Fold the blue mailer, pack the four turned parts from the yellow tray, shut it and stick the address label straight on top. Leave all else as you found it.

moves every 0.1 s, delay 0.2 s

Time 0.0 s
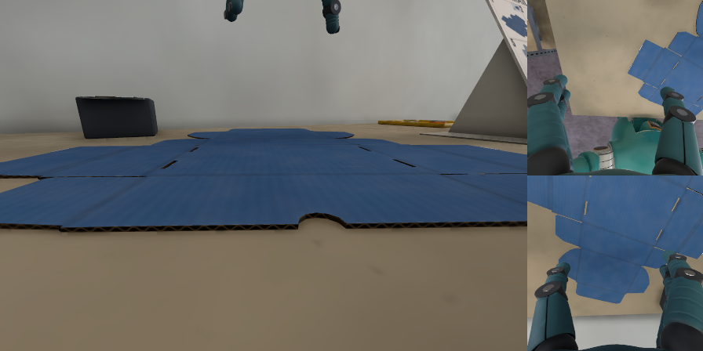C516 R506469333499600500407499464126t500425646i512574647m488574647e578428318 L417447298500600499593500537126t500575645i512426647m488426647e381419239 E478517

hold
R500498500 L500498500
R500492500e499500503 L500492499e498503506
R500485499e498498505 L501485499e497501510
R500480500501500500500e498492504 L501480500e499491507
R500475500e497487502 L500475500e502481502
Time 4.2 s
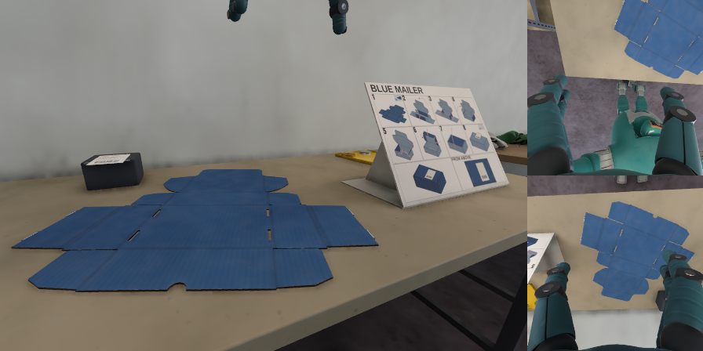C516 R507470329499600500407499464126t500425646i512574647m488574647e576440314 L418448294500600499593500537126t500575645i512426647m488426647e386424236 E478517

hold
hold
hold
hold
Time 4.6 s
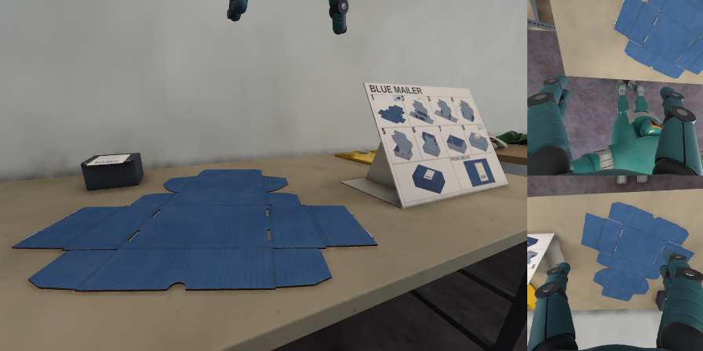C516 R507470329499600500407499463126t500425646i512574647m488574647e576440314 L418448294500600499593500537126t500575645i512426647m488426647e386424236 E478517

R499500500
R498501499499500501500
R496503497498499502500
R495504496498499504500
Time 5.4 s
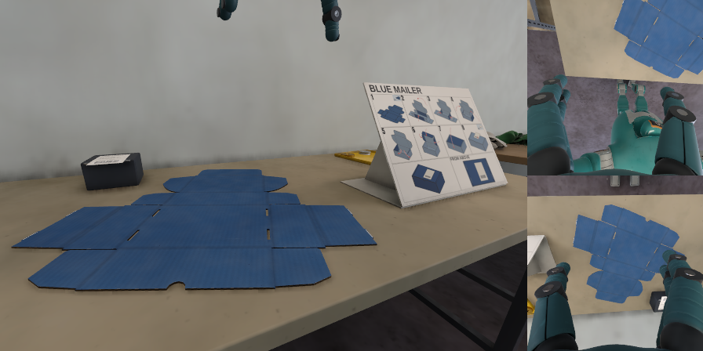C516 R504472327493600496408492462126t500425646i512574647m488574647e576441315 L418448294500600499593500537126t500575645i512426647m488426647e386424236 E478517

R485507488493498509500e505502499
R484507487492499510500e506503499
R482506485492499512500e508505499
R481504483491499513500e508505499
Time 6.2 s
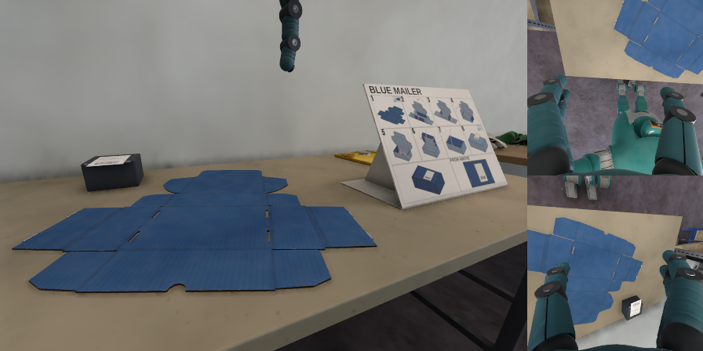C516 R488476314462589475418455465126t500425646i512574647m488574647e581444314 L418449294500600499593500537126t500575645i512426647m488426647e386424236 E478517

R479494483486505517500e510507498
R479492486486507517500e512507497
R479489489486509517500e511504496
R481490493484510517500e511508497
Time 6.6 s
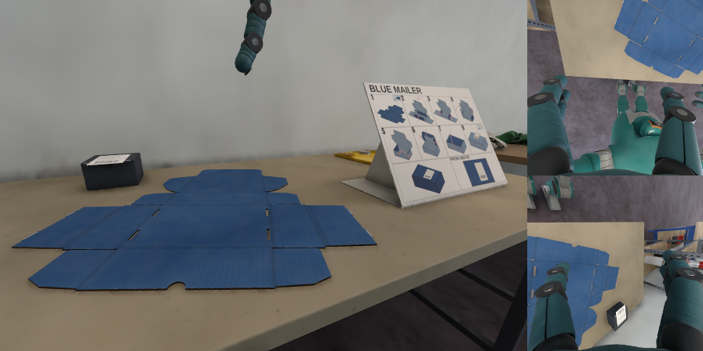C516 R478474306440571462430431480126t500425646i512574647m488574647e585447313 L418448294500600499593500537126t500575645i512426647m488426647e386425236 E478517

R482486498484512517500e511507496
R484485504484515516500e510506496
R486488509484517515500e511508496
R488489516483520514500e512507495
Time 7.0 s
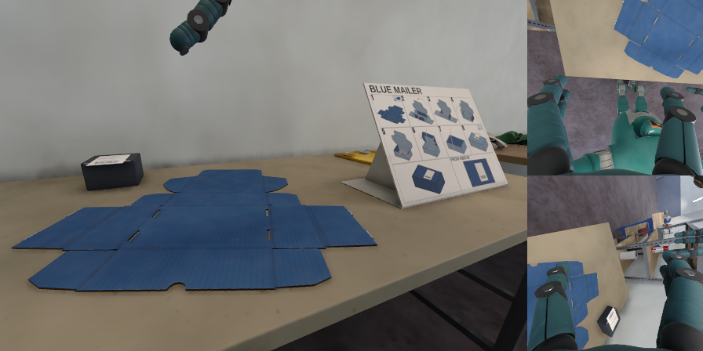C516 R469468305419544461449414508126t500425646i512574647m488574647e589448312 L418448294500600499593500537126t500575645i512426647m488426647e386424236 E478517

R492493522483522512500e511507495
R497497529484524510500e513505493
R502503534484526509500e512506493
R507509538484527506500
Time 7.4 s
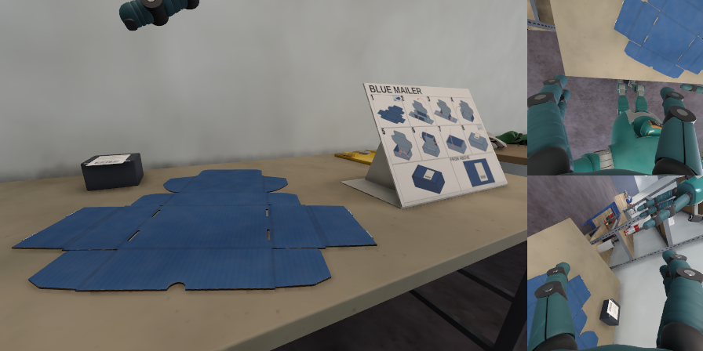C516 R465463313404519481474413541126t500425646i512574647m488574647e594452310 L418448294500600499593500537126t500575645i512426647m488426647e386424236 E478517

R513517541484529503500
R520524543485530501500e513504493
R527532542487531498500e511508494
R534538541490531493500e509506494
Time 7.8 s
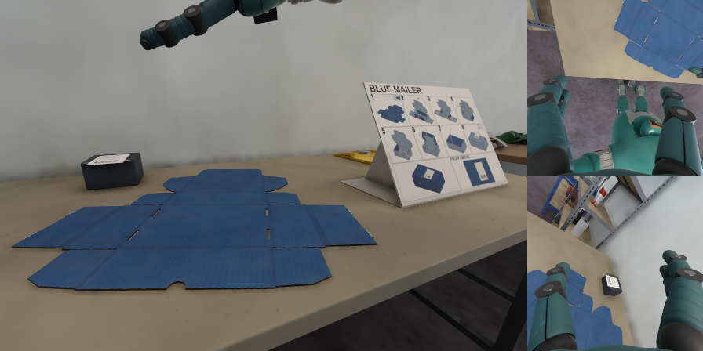C516 R469468331402511519504425566126t500425646i512574647m488574647e599452307 L418448294500600499593500537126t500575645i512426647m488426647e386424236 E478517

R541541539493531488500e508503494
R546544536497529482500e506503496
R548542532502525476500e503503498
R546537527506519471500e500504501
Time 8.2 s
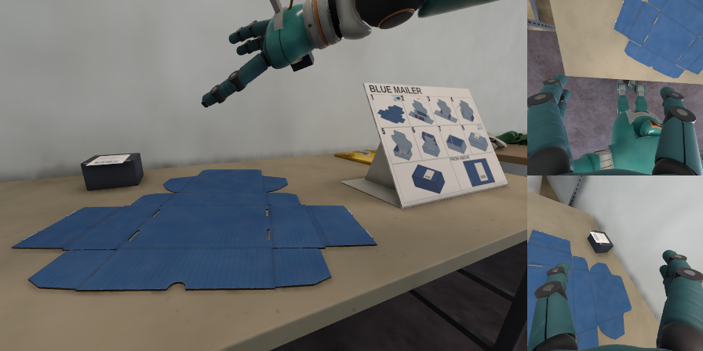C516 R486485349422527557527432568126t500425646i512574647m488574647e604455304 L418448294500600499593500537126t500575645i512426647m488426647e386424236 E478517

R538528521507511468500e497505503
R529519517506504469500e495505504
R522513514506500470500e493504506
R519511512505497471500e492505506
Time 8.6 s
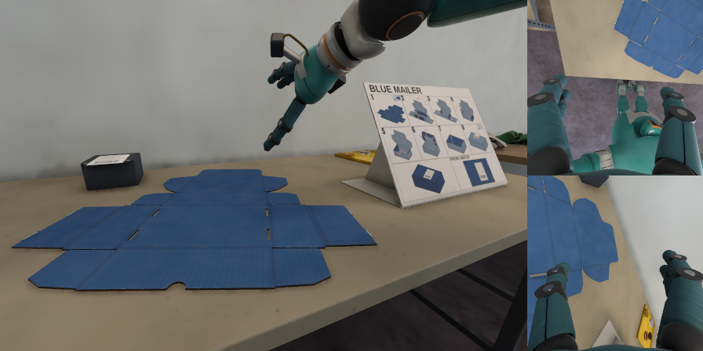C516 R505501360455548575509419558126t500425646i512574647m488574647e605457303 L418448294500600499593500537126t500575645i512426647m488426647e386424236 E478517

R516509510503495472500e495504505
R515507508502494473500e495505505
R514508506501492474500e493505505
R512509504499491475500e494506505
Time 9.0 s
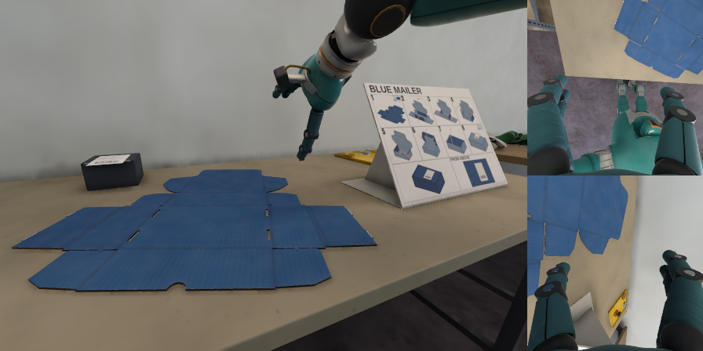C516 R514506364474560576471420553126t500425646i512574647m488574647e602460305 L418448294500600499593500537126t500575645i512426647m488426647e386425236 E478517

R511505504498491477500e495503504
R511507501496491477500e494505505
R510506500496490478500e493504505
R509506499495489480500e494504504
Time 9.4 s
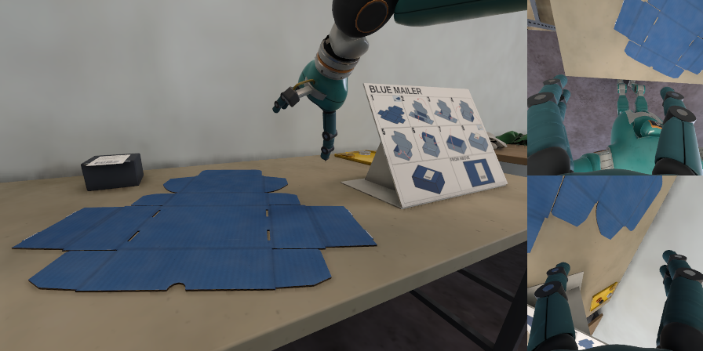C516 R520509366488569572438438549126t500425646i512574647m488574647e600461307 L418448294500600499593500537126t500575645i512426647m488426647e386424236 E478517

R509504499495489482500e495504503
R509506497494489482500e496504503
R508505497494489483500e496504503
R507504496493490485500e496503503
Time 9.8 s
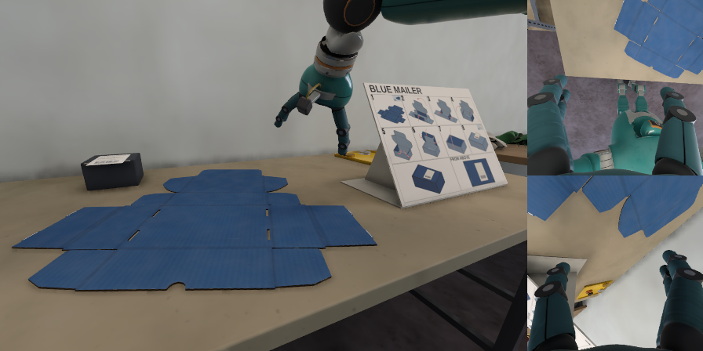C516 R524512365498576565416464541126t500425646i512574647m488574647e598463309 L418448294500600499593500537126t500575645i512426647m488426647e386424236 E478517

R506505496493490487500e495504503
R505504496494490488500e497502502
R505503496494491489500e497502502
R505503496494491490500e497503502
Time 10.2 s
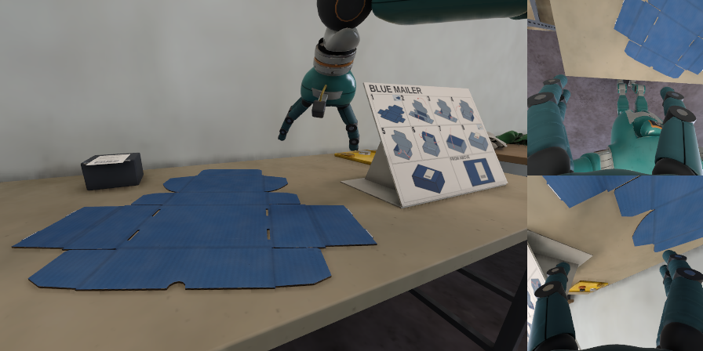C516 R527514363506582557405487529126t500425646i512574647m488574647e597464310 L418448294500600499593500537126t500575645i512426647m488426647e386424236 E478517

R504503496494492491500e497503502
R503501496495493493500e496503502
R503501497495494494500
R503502497496495495500
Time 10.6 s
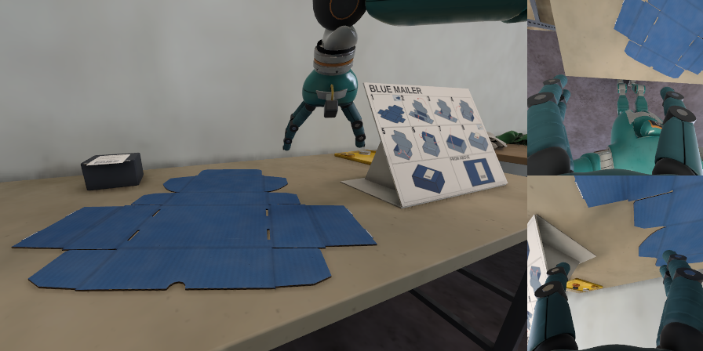C516 R529515361511586550401503517126t500425646i512574647m488574647e595465311 L418448294500600499593500537126t500575645i512426647m488426647e386424236 E478517

R501500498497495496500
R501501498497496497500
R501501498498498498500
R501501499499499498500
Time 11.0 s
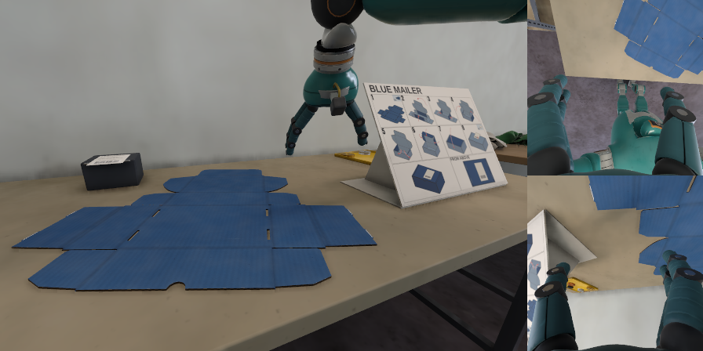C516 R530516360513588546401511508126t500425646i512574647m488574647e595466311 L418448294500600499593500537126t500575645i512426647m488426647e386424236 E478517

hold
R500500500500500500500
hold
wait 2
L501501501500500499500
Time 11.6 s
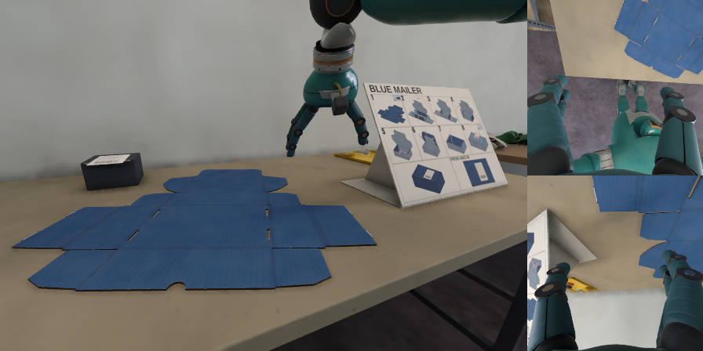C516 R530516359514588545401513506126t500425646i512574647m488574647e594465312 L418448294500600499593500537126t500575645i512426647m488426647e386424236 E478517

L503503502500501498500
L506506505501501496500
L509509508501502493500
L512512510501502490500
L515513512502502488500e496509503
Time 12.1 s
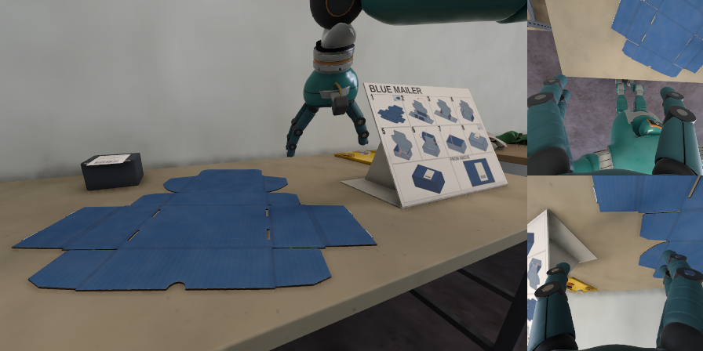C516 R531516359514588545401512506126t500425646i512574647m488574647e594465312 L419449295503600500593497536126t500575645i512426647m488426647e386425237 E478517

L519515514503502486500e496509503
L521516516503502484500e495512503
L523516518503501481500e494516505
L525514520504500478500e493518504
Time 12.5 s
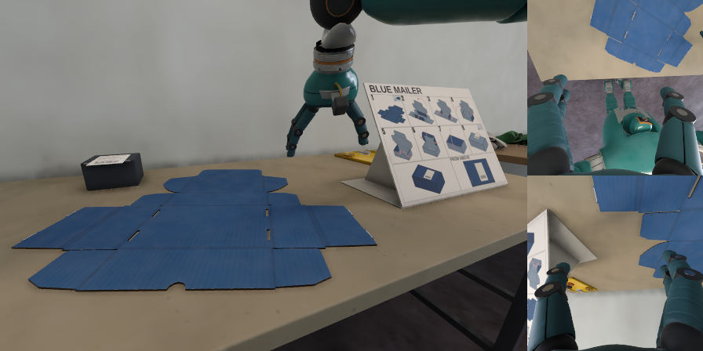C516 R531516359514588545401513507126t500425646i512574647m488574647e594465312 L427455300520598501592480533126t500575645i512426647m488426647e384429238 E478517

L526514522504498477500e493519504
L525512524504496475500e492521502
L524508526505494473500e492523503
L520507529505491472500e491527503
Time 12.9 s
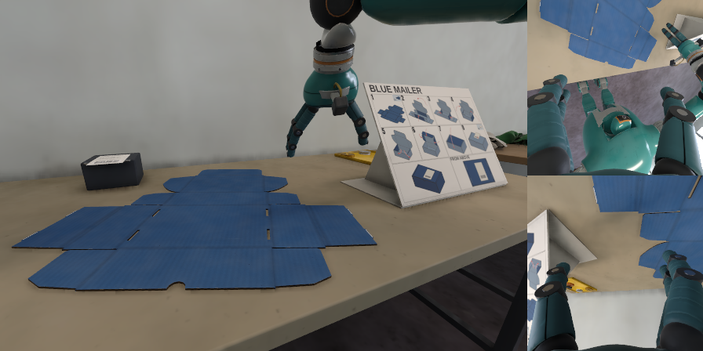C516 R531516359514588545401513506126t500425646i512574647m488574647e594466312 L438461309549587505582452532126t500575645i512426647m488426647e382436241 E478517

L515504532505488472500e491527500
L508503535504485471500e491528498
L500505537503482471500e491530498
L492502540503479471500e492528497
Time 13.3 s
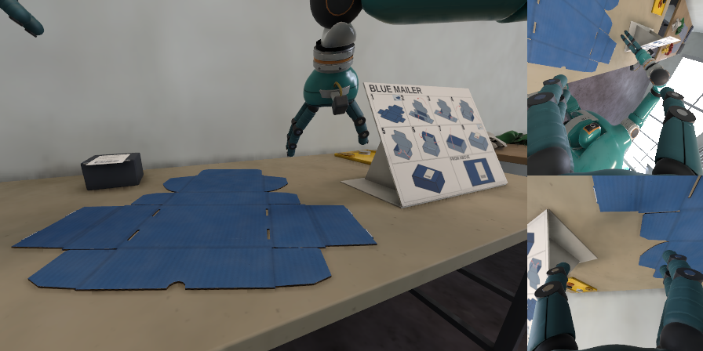C516 R531516359514588545401512507126t500425646i512574647m488574647e594465312 L448463321578560518551422536126t500575645i512426647m488426647e379447242 E478517

L487498543501477472500e495526499
L485489545500475472500e498521501
L482486546499474472500e501515504
L476489547496473472500e503513506
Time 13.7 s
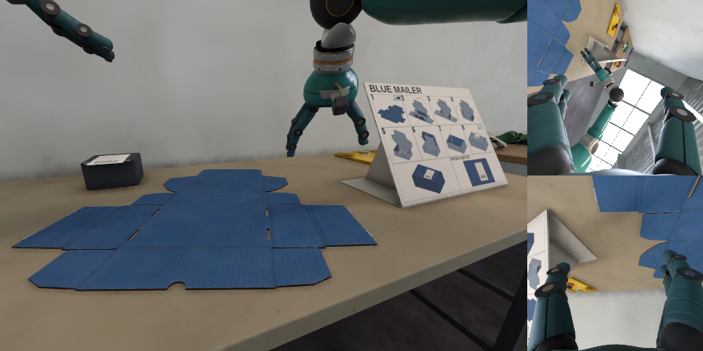C516 R531516359514588545401513507126t500425646i512574647m488574647e594465312 L447463340587523544502410543126t500575645i512426647m488426647e376458242 E478517

L468498545493472474500e504512508
L462513542489471476500e504514508
L458524537486471478500e504513507
L458536530483472480500
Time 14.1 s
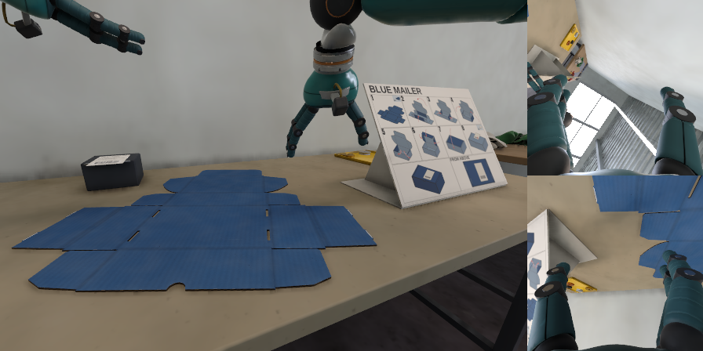C516 R531516359514588545401513507126t500425646i512574647m488574647e594466312 L436458361566496575450423540126t500575645i512426647m488426647e377465244 E478517

L459547523480472482500e504513506
L463556515478474484500e505513506
Re500503500 L468564506475477486500e505513506
L474565497474479488500e505511506
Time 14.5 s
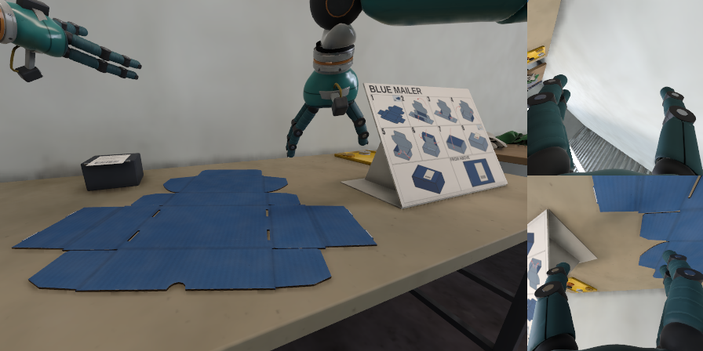C516 R531516359514588545401513507126t500425646i512574647m488574647e594466312 L417473375529504595417452528126t500575645i512426647m488426647e379470247 E478517

L480566490473481490500e505509506
L485553487474483492500e507502508
L490539486476485494500
L493522487478488496500
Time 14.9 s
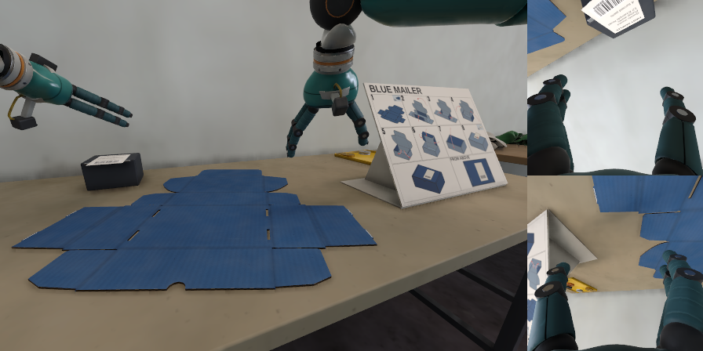C516 R531516359514588545401513507126t500425646i512574647m488574647e594466312 L405502375503538592404476513126t500575645i512426647m488426647e381475249 E478517

L496513487479490497500
L498505486481491498500e510483512
L500503485483493498500e509483510
L501500486485494498500e509485509
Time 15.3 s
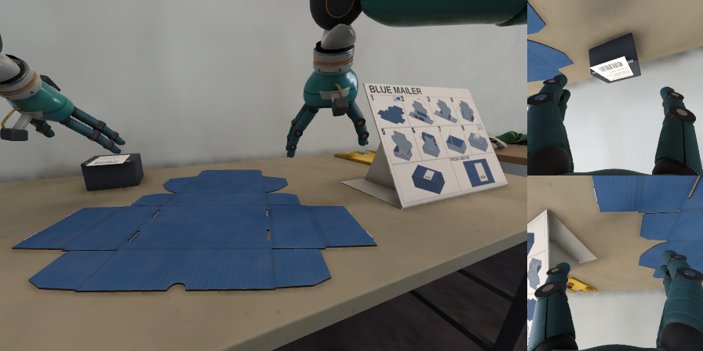C516 R531516359514588545401513507126t500425646i512574647m488574647e594466312 L401516369491567573401485501126t500575645i512426647m488426647e385472254 E478517

L503499487487495498500e508487507
L503499488489496499500e507490506
L503499490491497499500e506492505
L503498492493498499500
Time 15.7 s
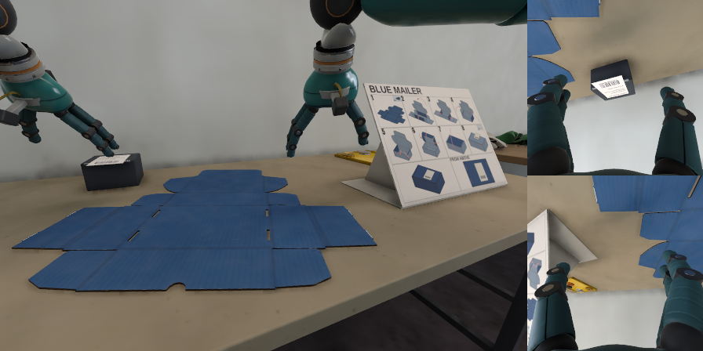C516 R531516359514588545401513507126t500425646i512574647m488574647e594466312 L402516362487582555401487495126t500575645i512426647m488426647e388465258 E478517

L502499494495499499500
hold
hold
L500500500
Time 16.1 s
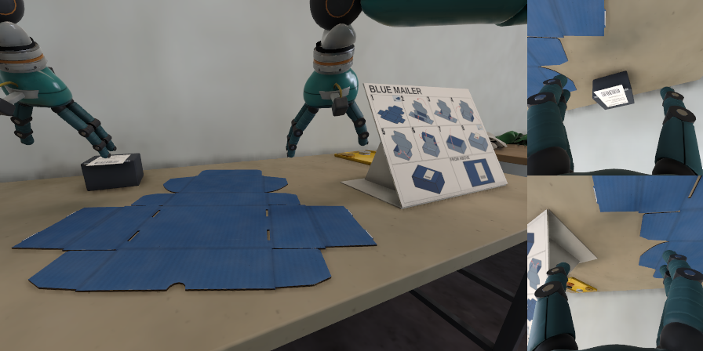C516 R531516359514588545401513507126t500425646i512574647m488574647e594466312 L403516358486588546401488494126t500575645i512426647m488426647e390463259 E478517

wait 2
R503503501t500506500i500494500m500494500 L500504501t500494500i500506500m500506500
R506508501t500512500i500488500m500488500 L499508501t500488500i500512500m500512500
R509513502t500511500i500489500m500489500 L500513502t500489500i500511500m500511500
R511516502t500509499i500490499m500490499 L500516503t500491500i500511500m500511500
